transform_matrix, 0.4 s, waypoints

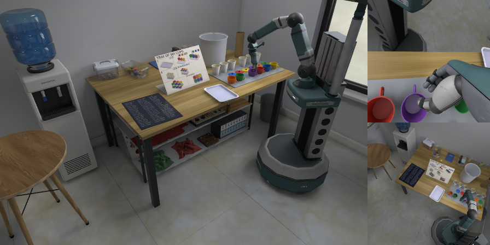R 310 -354 857, -21 -48 -85, 9 86 -51, 24, tips 15 28 124, 21 66 125, 4 68 126. Base. Camera 919 1622 1678, 0 -83 -56, -100 3 -4
matrix: -0.973 0.095 -0.210 0.310 0.187 0.857 -0.480 -0.354 0.135 -0.506 -0.852 0.857; gripper: 0.024; thumb: 0.015 0.028 0.124; index: 0.021 0.066 0.125; middle: 0.004 0.068 0.126
base: 0.000 0.000 0.000

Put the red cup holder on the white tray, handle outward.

matrix: -0.989 0.029 -0.143 0.245 0.091 0.890 -0.446 -0.405 0.114 -0.454 -0.884 0.846; thumb: 0.015 0.026 0.124; middle: 0.004 0.066 0.126
